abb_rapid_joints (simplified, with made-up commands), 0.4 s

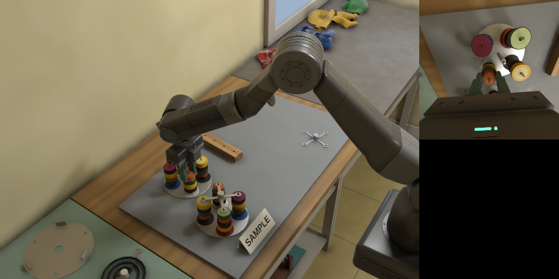R joints -23 56 61 0 63 23, 663 184 86, 0 0 -100, 0 -100 0, 30. Torso joints 449. Base. Camera -3 862 983, 50 -59 -63, -79 -60 -6
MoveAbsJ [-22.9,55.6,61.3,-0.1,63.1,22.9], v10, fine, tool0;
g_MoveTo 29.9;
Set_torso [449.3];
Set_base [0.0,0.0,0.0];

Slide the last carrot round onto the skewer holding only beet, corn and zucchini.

MoveAbsJ [-22.9,55.7,61.4,-0.1,62.8,22.9], v10, fine, tool0;
g_MoveTo 44.8;
Set_base [-0.1,0.0,0.0];
